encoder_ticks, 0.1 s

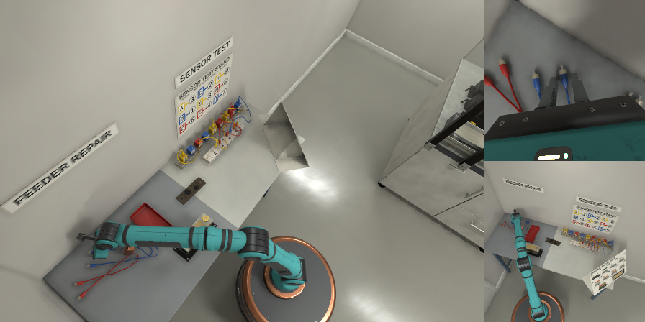R joints -37 28 71 7 52 165, 829 602 23, 32 37 -87, 76 -65 0, 27. Camera 302 538 1339, 22 -48 -85, -77 -62 15
1630,2363,2859,2131,2645,3920,27

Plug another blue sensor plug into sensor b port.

1629,2367,2862,2132,2637,3919,27
